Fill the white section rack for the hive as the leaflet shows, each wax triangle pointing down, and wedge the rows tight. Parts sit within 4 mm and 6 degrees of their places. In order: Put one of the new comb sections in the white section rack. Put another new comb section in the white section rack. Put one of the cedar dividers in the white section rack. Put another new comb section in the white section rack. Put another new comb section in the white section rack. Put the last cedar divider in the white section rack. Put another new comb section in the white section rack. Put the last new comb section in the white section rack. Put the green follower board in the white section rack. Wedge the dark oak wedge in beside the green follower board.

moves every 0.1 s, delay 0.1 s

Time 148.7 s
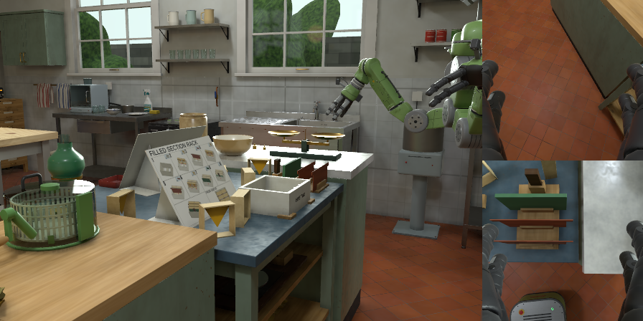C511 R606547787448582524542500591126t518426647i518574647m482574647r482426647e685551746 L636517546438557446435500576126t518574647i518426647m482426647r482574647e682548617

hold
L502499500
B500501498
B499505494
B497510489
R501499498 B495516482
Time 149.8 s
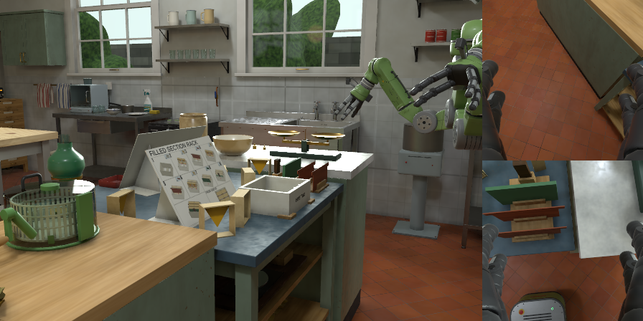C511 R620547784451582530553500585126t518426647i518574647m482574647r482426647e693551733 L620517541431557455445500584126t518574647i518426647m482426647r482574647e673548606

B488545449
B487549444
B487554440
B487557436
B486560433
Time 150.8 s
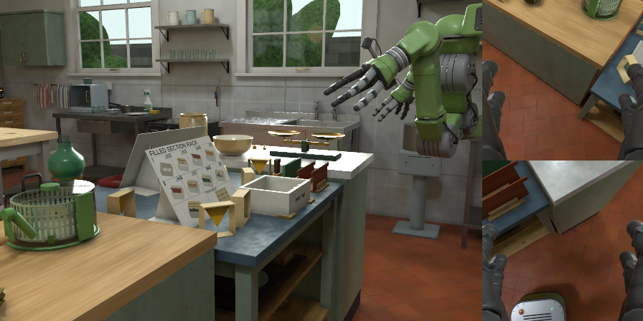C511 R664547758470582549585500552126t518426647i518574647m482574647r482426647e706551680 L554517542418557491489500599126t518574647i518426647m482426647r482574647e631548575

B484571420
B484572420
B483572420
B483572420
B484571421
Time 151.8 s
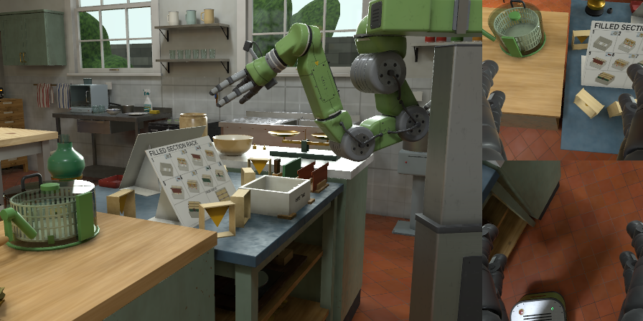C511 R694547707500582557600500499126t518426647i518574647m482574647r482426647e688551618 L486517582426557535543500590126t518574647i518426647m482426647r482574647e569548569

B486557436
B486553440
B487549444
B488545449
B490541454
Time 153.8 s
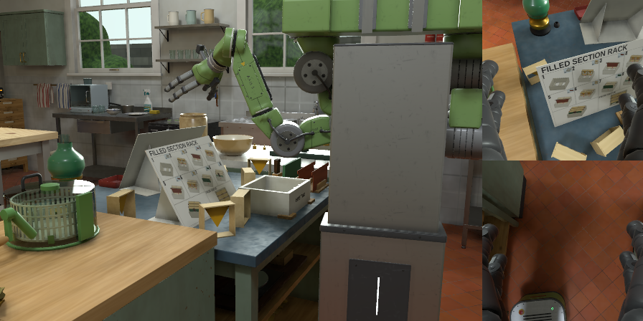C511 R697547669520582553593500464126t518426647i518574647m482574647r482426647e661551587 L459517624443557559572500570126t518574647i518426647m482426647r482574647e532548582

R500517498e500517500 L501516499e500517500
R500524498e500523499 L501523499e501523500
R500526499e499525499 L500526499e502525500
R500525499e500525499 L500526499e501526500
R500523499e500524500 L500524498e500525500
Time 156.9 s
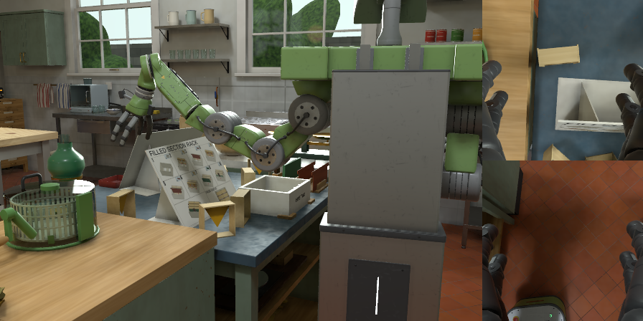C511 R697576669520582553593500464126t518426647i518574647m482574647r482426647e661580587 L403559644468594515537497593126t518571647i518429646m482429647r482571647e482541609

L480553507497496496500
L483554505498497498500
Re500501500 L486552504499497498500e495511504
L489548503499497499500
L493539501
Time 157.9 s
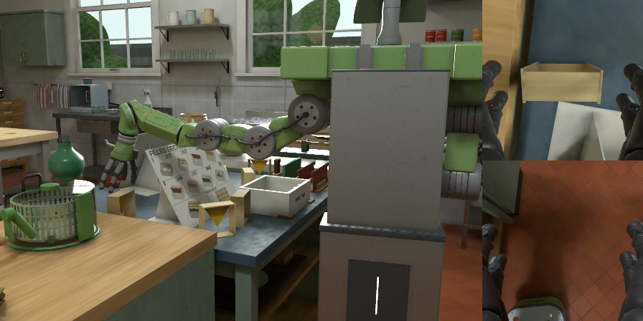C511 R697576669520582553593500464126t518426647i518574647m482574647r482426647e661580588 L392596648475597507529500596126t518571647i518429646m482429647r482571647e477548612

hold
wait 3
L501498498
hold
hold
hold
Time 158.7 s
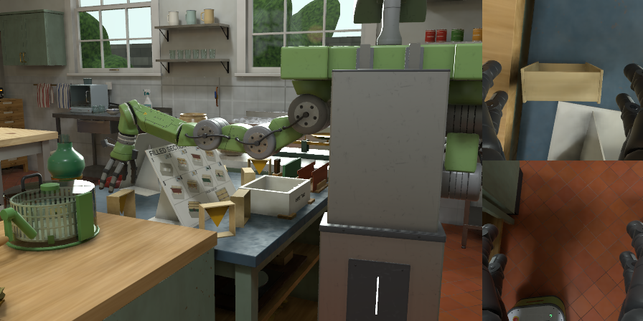C511 R697576669520582553593500464126t518426647i518574647m482574647r482426647e661580588 L392595648475597507529500596126t518571647i518429646m482429647r482571647e477548612

L502508499
L502517499500499500500
L502521498
L501517498
L500509498
L500502499
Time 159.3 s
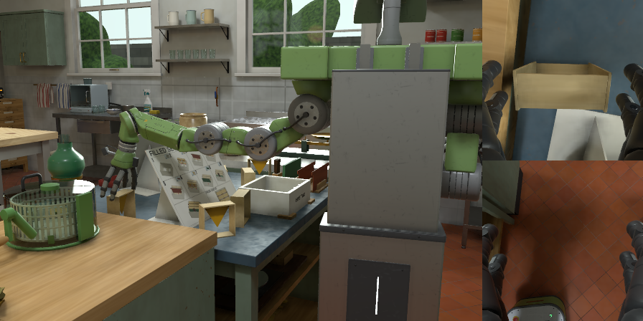C511 R697576669520582553593500464126t518426647i518574647m482574647r482426647e661580588 L392603647476597507528500596126t518571647i518429646m482429647r482571647e478552612

L501499499501500501500
hold
hold
Lm500505500r500495500
Lm500513503r500487503
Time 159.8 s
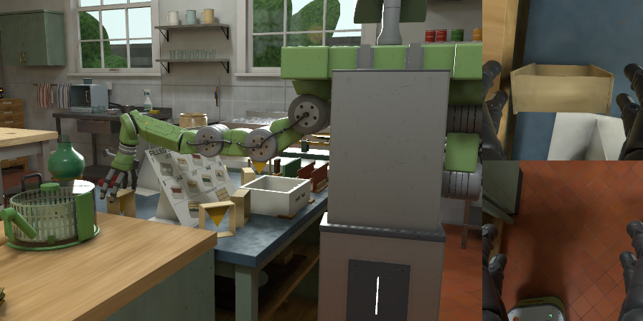C511 R697576669520582553593500464126t518426647i518574647m482574647r482426647e661580588 L392604647475596508528500596126t518571647i518429646m482430647r482570647e478553612

Lm500521504r500479504
Lm500521503r500479503
Lm500521502r500479502
Lm500521502r500479502
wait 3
L501498499
R501496499 L501495499
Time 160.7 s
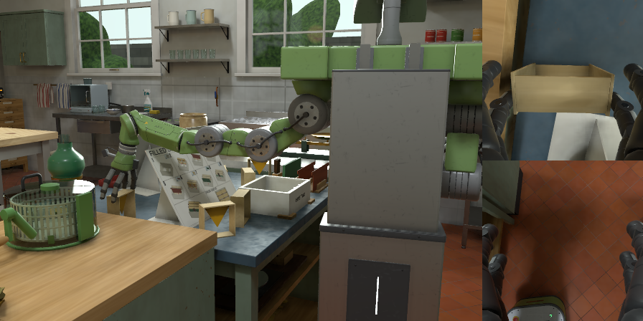C511 R697576669520582553593500464126t518426647i518574647m482574647r482426647e661580588 L392604647475597508528500596125t518571647i518429646m482441649r482559649e478553612

R501491499e499490500 L501490499e499491501
R501484498e499483499 L501483499e499484501
R501479498e499478499 L501477498e499478501
R501474498e500475501 L501474498e499474501
R501469499e500471502 L501469498e499471501
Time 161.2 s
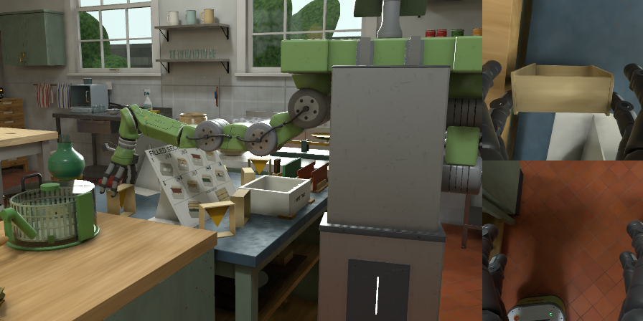C511 R697569669520582553593500464126t518426647i518574647m482574647r482426647e661571587 L392597648475597508528500596125t518571647i518429646m482441649r482559649e478544612

R501469499e500471502 L501468499e499471501
R501472499e500473501 L501471499e499473501
R500476498e499476500 L501475498e499475501
R500477498e499477500 L501476498e499476500
R501478498e500478500 L501477498e499477500
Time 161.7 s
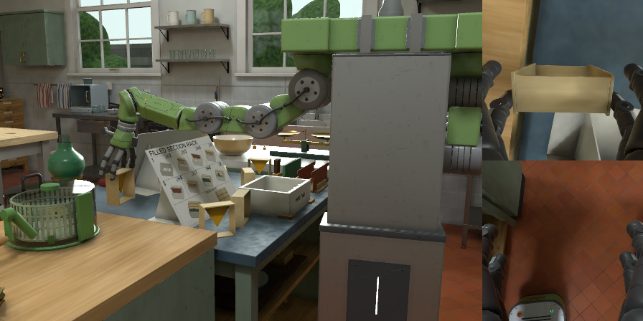C511 R697554669520582553593500464126t518426647i518574647m482574647r482426647e661558588 L392582648475596508528500596125t518571647i518429646m482441649r482559649e478531612

R501478499e500478501 L501477498e499477501
R501477499e500478501 L502476499e499477501
R501478499e500478500 L502477499e500477501
R501477498e499477500 L501477499e499477501
R501478498e499478500 L501477498e499477501
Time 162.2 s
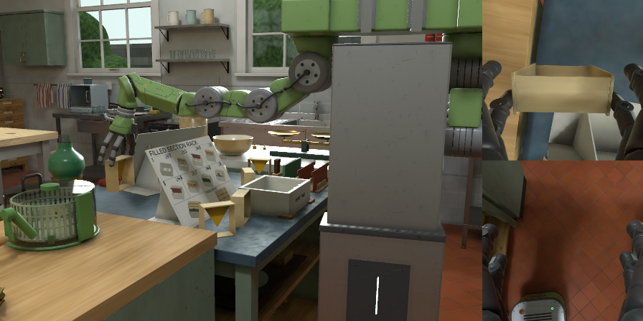C511 R697544669520582553593500464126t518426647i518574647m482574647r482426647e661548588 L392572648475596508528500596126t518571647i518429646m482441649r482559649e478522612

R501477498e500478501 L501476498e499477501
R501480499e499480500 L501480498e499479501
R501486499e499484499 L501485498e499482501
R500493498e499491499 L501491498e500489501
R501497498
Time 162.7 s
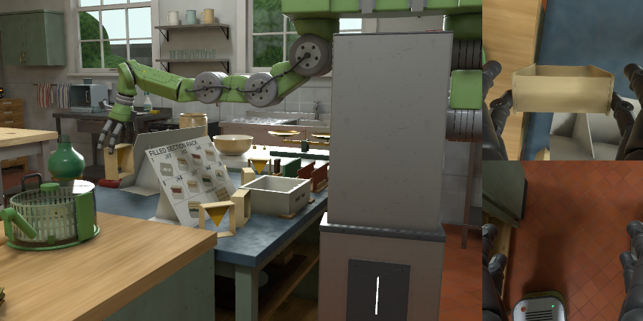C511 R697534669520582553593500464126t518426647i518574647m482574647r482426647e661537587 L392562647475597508528500596126t518571647i518429646m482441649r482559649e478510612

hold
hold
hold
L505487499500501501500
L508476500501503502500
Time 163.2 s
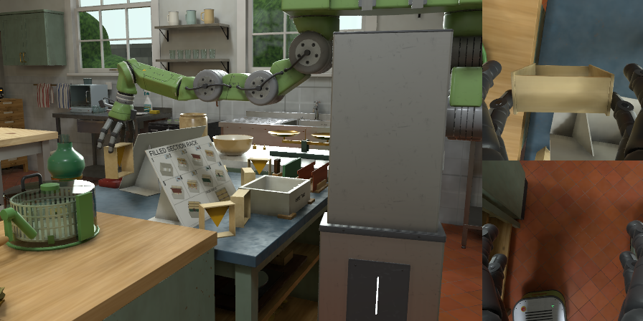C511 R697533669520582553593500464126t518426647i518574647m482574647r482426647e661537587 L393560648475596508529500596125t518571647i518429646m482441649r482559649e479511612

L512462501502505504500
L515455501502506505500
L518448502502506505500
Re500499501 L521447504502507505500e510494501
L528451508502508505500
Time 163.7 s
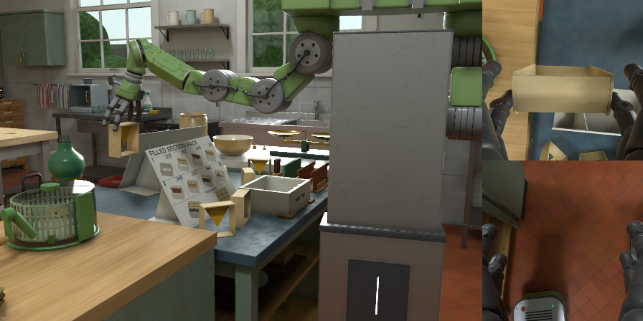C511 R697533669520582553593500464126t518426647i518574647m482574647r482426647e661537587 L400538649467593514538500592126t518571647i518429646m482441649r482559649e485510611

L535458512502509505500
L543468517502510504500
L548479520502510502500
L551490522502510501500
L552497523502510501500
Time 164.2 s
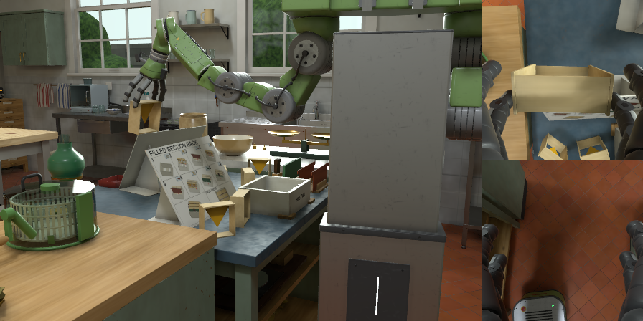C511 R697533669520582553593500464126t518426647i518574647m482574647r482426647e661537587 L421524659463590523553500585126t518571647i518429646m482441649r482559649e497513612

L552501524501509501500
L552502525501509501500
L552502524501510501500
L552502524502510500500
L553502523502510500500
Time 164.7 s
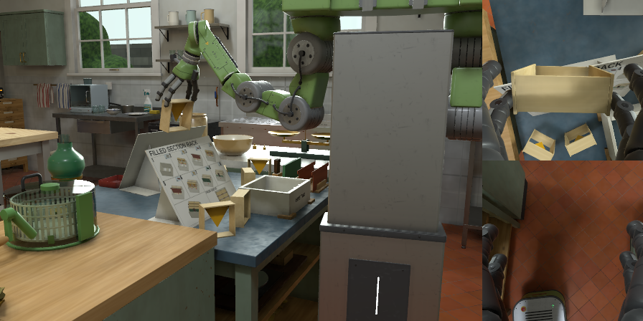C511 R697533669520582553593500464126t518426647i518574647m482574647r482426647e661537587 L447525672464588532566500575126t518571647i518429646m482441649r482559649e513520613

L553503522502510501500
L554504521501510501500
L554505520501510500500
L554505518501511500500
L554506517501511500500
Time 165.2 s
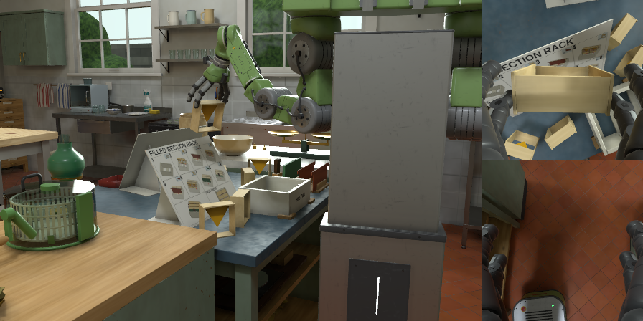C511 R697533669520582553593500464126t518426647i518574647m482574647r482426647e661537587 L472527682468586539577500564126t518571647i518429646m482441649r482559649e524524612

L555507516501511500500
L555508515502511500500
L555509514502512500500
L555509513501512500500
L555509512501512500500
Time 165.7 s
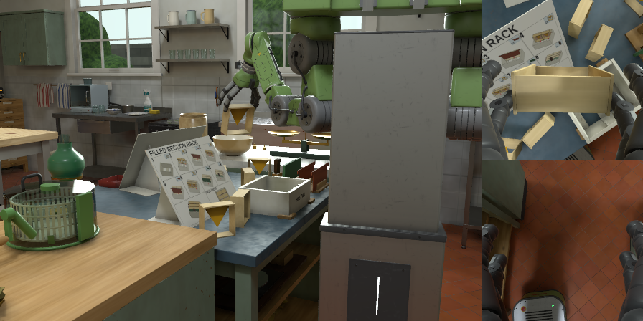C511 R697533669520582553593500464126t518426647i518574647m482574647r482426647e661537587 L502531691476585547589500546126t518571647i518429646m482441649r482559649e538530609

L554510511501512500500
L554511511501512499500
L555511510501512499500
L555512509501513499500
L554512508501513500500
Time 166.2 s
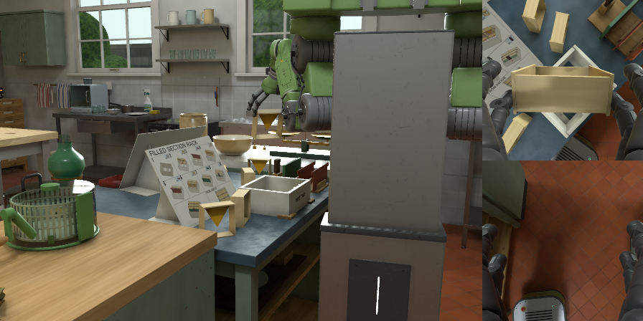C511 R697533669520582553593500464126t518426647i518574647m482574647r482426647e661537587 L531537697486584553597500526126t518571647i518429646m482441649r482559649e546534606

L554512507501513500500
L554512506501513499500
L554513506501513499500
L554513506501512499500
L554513506501512499500
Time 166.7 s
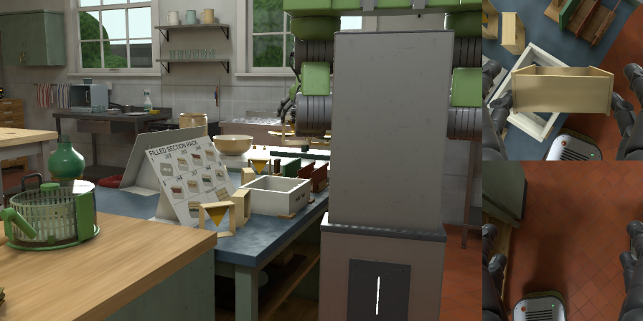C511 R697533669520582553593500464126t518426647i518574647m482574647r482426647e661537587 L559544701498583555600500504126t518571647i518429646m482441649r482559649e553538605

L553512506501513500500
L553513506501513500500
L554512506501513499500
L553513506501513499500
L552512505501513499500
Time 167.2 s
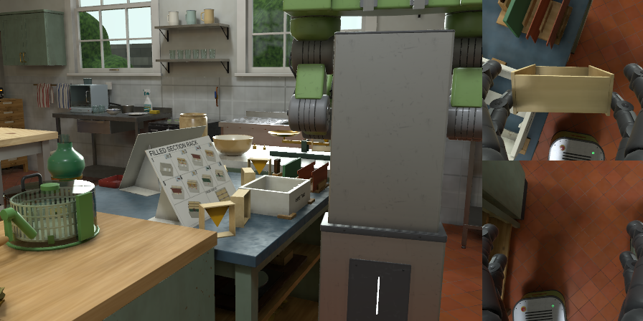C511 R697533669520582553593500464126t518426647i518574647m482574647r482426647e661537587 L587551705510583556598500482126t518571647i518429646m482441649r482559649e559539608

L550512505501512499500
L547511505501511499500
L537509504501509500500
L526506503501507500500
L513502501
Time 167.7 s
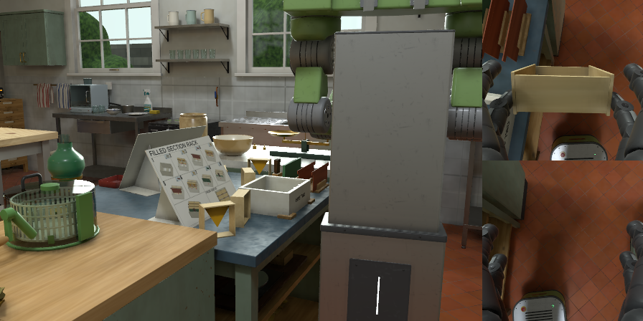C511 R697533669520582553593500464126t518426647i518574647m482574647r482426647e661537587 L609556708519582554594501465126t518571647i518429646m482441649r482559649e566539613

L503500499500501499500
L499498499
hold
hold
B501498503
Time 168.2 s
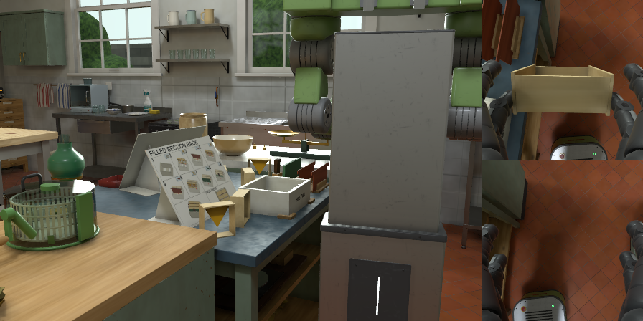C511 R697533669520582553593500464126t518426647i518574647m482574647r482426647e661537587 L610557708520582554594500465126t518571647i518429646m482441649r482559649e566539613

B503496510
B505492518
B507489525
B509485531
B512482538
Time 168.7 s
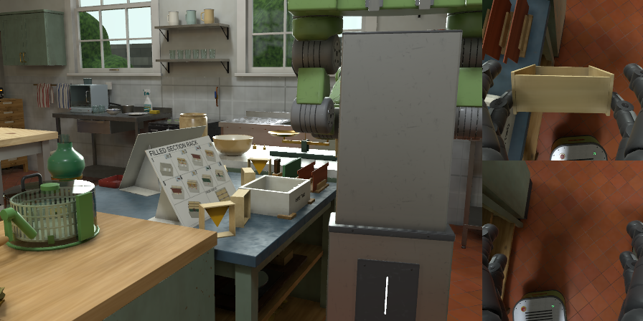C511 R694533677517582555596500471126t518426647i518574647m482574647r482426647e663537593 L604556711517582555596500471126t518571647i518429646m482441649r482559649e567539613

B514479545
B516477552
B518474558
B520472563
B521470568
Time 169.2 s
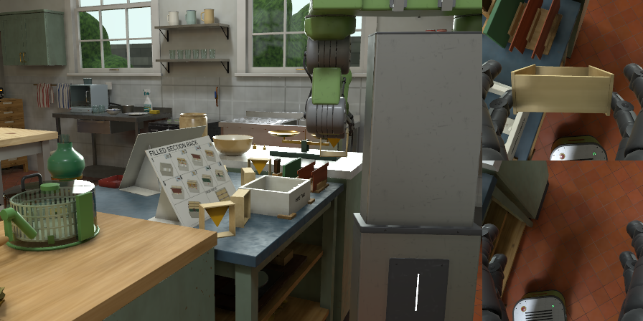C511 R681533700506582557599500489126t518426647i518574647m482574647r482426647e667537612 L587556715506582557599500490126t518571647i518429646m482441649r482559649e569539612

B523468573
B524465577
B525464580
B526463584
B528462586
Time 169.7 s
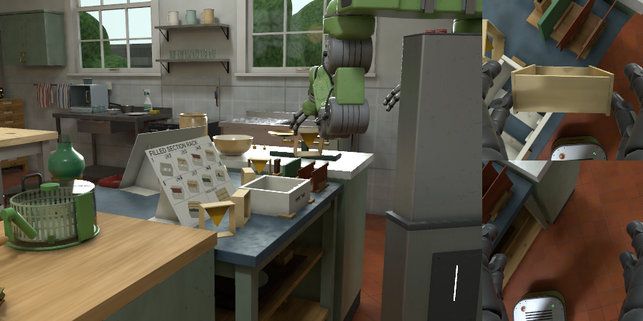C511 R657533727490582556599500517126t518426647i518574647m482574647r482426647e667537639 L562556716490582556598500517126t518571647i518429646m482441649r482559649e572539612

L499500499 B529461588
B529461589
B529461590
B529461589
B528461588
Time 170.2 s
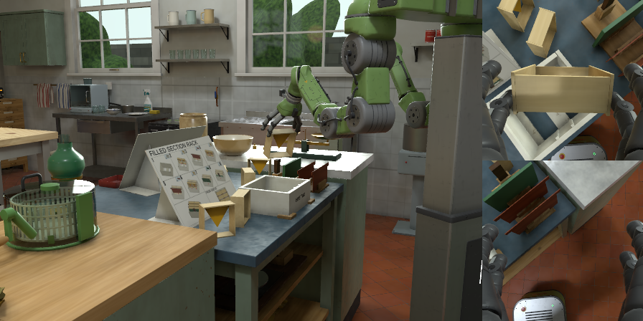C511 R619534749473582550588500547126t518426647i518574647m482574647r482426647e657537668 L533557709473582550588500547126t518571647i518429646m482441649r482559649e575539613

B528461588
B527462586
B527463583
B525465579
R499499498 B524467576
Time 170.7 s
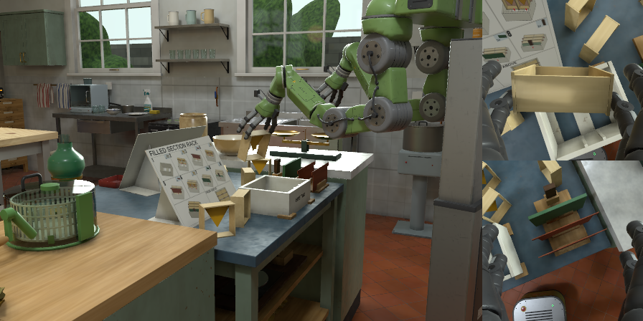C511 R584533758460582541572500569126t518426647i518574647m482574647r482426647e644537688 L511557696460582541572500570126t518571647i518429646m482441649r482559649e578539615

B522468572
B521470568
B519472563
B518475557
B516477550
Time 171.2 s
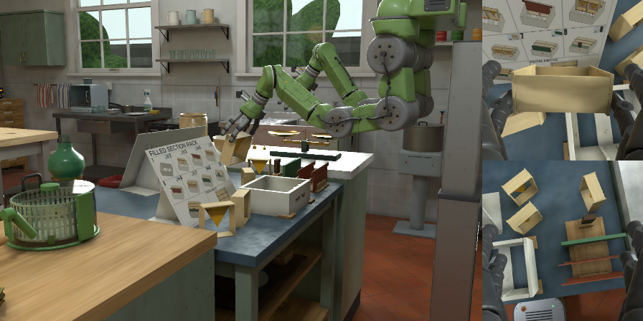C511 R550533756452582530553500585126t518426647i518574647m482574647r482426647e625537704 L495557679451582530553500585126t518571647i518429646m482441649r482559649e580539616

B514480544
B511483537
B509486531
B507489523
B505492517
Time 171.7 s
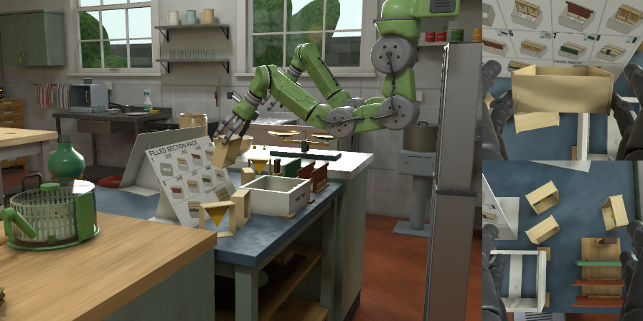C511 R531533752448582523540500592126t518426647i518574647m482574647r482426647e611537712 L487557667447582522540500592126t518571647i518429646m482441649r482559649e581539618

B502496509
hold
hold
hold
hold
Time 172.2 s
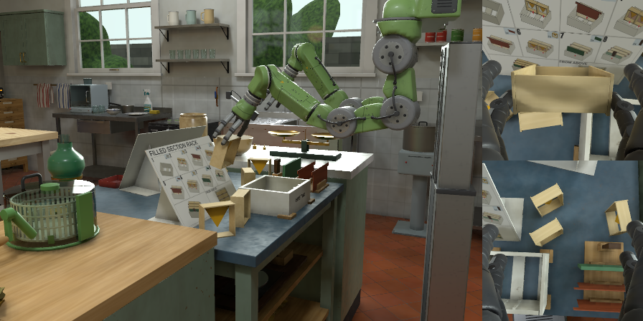C511 R529533751447582522538500592126t518426647i518574647m482574647r482426647e609537712 L487556665447582522538500592126t518571647i518429646m482441649r482559649e581539618

hold
hold
R493508501500498500500t500503501i500496501m500496501r500504501 L507501507499500498500
R485517501500495501500t500514504i500479505m500479505r500521505 L515503515498501496500
R476527503500493501500t500503501i500495502m500495502r500505502 L522506524497502493500
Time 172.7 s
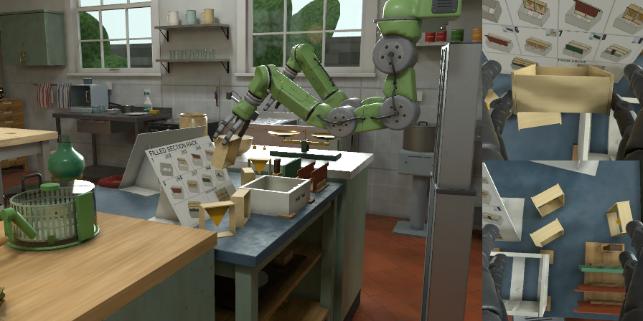C511 R526537751447582520536500593121t518431648i518567649m482567649r482433649e608539713 L490557668449584521539500592126t518571647i518429646m482441649r482559649e581539620

R470533504500491501500t500513503i500480504m500480504r500520504 L527508529496502491500
R465539505501490502500t500494497i500509496m500509496r500491496 L530509534496502490500
R462541505501489502500t500502500i500496500m500496500r500504500 L532509537495502489500
R462542505501489502500t500492497i500514496m500514496r500486496 L534511538495503488500
R462541504500489503500t500495498 L532513536496503489500
